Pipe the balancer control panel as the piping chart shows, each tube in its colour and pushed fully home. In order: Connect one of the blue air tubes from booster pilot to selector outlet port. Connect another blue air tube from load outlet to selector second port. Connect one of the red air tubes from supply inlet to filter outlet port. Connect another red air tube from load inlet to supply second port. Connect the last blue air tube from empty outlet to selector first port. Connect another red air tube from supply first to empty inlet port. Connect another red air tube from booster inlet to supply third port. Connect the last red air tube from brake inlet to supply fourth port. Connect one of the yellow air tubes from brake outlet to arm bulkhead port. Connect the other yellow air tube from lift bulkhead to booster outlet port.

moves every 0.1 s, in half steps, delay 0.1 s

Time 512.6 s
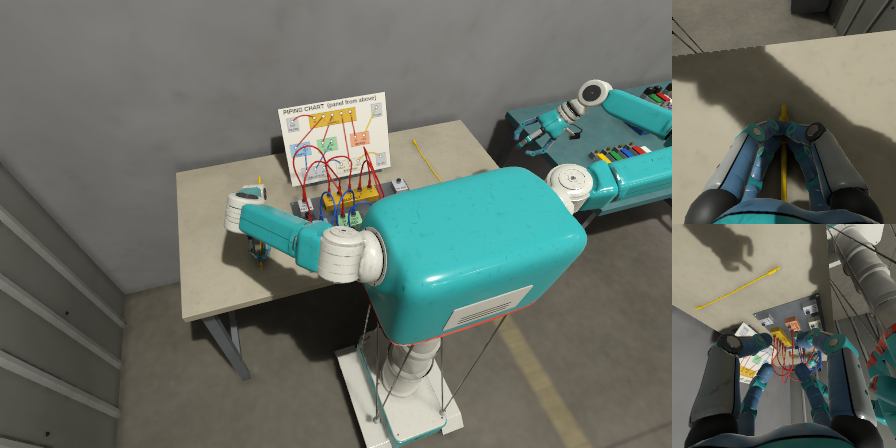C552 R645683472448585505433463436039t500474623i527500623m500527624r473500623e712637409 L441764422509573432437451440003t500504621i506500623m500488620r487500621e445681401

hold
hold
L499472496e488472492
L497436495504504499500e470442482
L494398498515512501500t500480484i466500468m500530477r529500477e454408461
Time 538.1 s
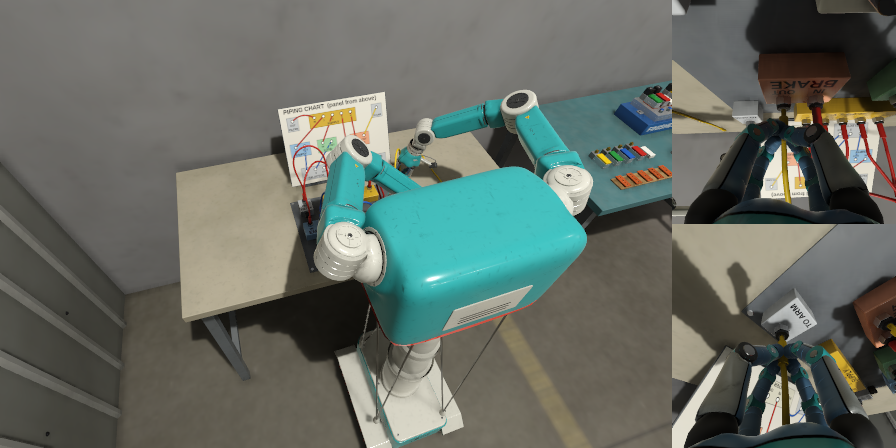C552 R564748506475596506410479461004t500491621i508500622m500508622r490500622e635659479 L557748471478573565447547430000t500501620i506500623m500488621r488500621e511665434

R502516501m498466468 L500514500t500480483i464500465m500531474r531500474
R503516499t499523483m498466469 L501514498t500479482i463500463m500533472r532500473
R503520499t499523483m498466469 L500518500
R502524501t499523483m498466469 L500522500
R502528501t499523483m498466469 L500524500
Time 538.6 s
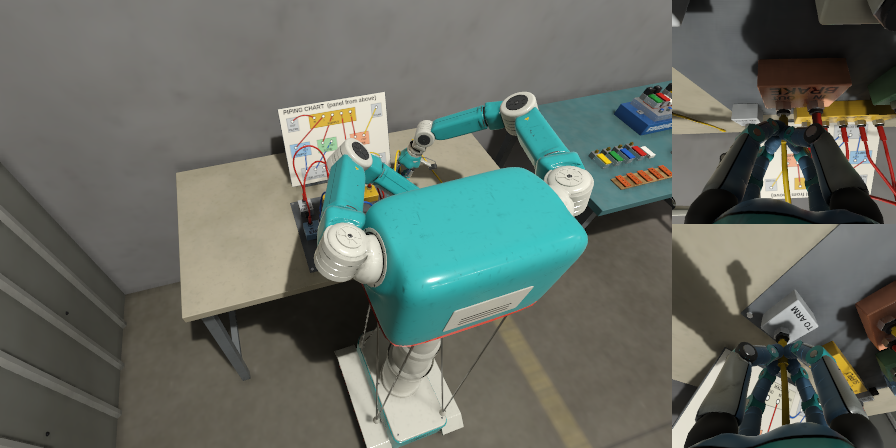C552 R564749506474596507411479461004t500491621i508500622m500508622r490500622e635660479 L557750471477572566447547430000t500501620i506500623m500488621r488500621e511667434

R501530498t500524481m500466467 L502522501
R499496502 L499500502498500499500
hold
R499498502 L501500503
hold
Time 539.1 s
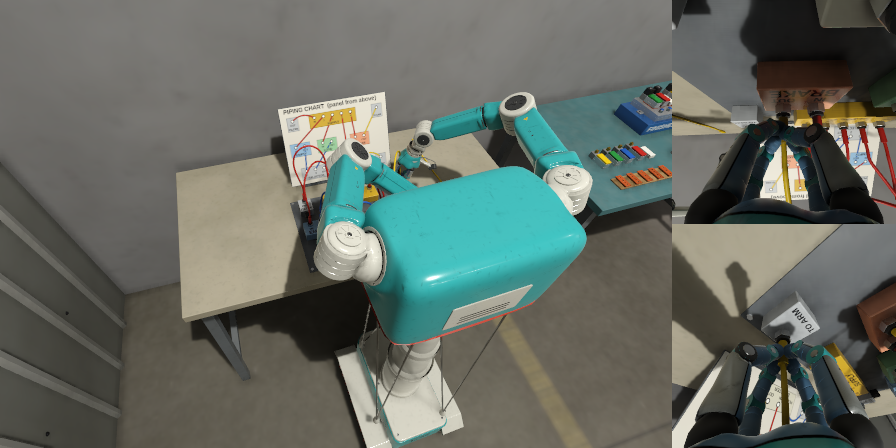C552 R564750506475597506410479461004t500491621i508500622m500508622r490500622e635661479 L557750472477572566447547430000t500501620i506500623m500488621r488500621e511667434

hold
hold
L500498500
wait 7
Rt500520486i470500475m500471476r529500477 Lt500480483m500532473
Rt500508496i487500493m500487493r513500493 Lt500488489i472500475m500525481r524500481
Rt500499500i501500500m500501500r499500500 Lt500507499i496500492m500506495r505500495
Rt500498500i501500500m500502500r498500500 Lt500522504i517500500m500489502r488500502
